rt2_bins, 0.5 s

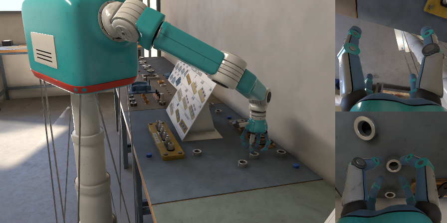R 469 -461 48, -2 -1 -100, 96 27 -2, 47, tips 0 -30 123, 30 0 123, 0 30 123, -31 0 123. L 324 228 222, -1 0 -100, 50 -87 -1, 126, tips 0 73 123, 73 0 123, 0 -73 123, -73 0 123. Base. Camera -523 -1038 597, 64 69 -34, 74 -68 -1

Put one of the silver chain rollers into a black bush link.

0 134 129 105 126 127 128 159 128 128 128 128 128 128 128 128 128 128 128 128 128 128 128 128 128 128 0 128 128 128 128 128 128 128 128 128 128 128 128 128 128 128
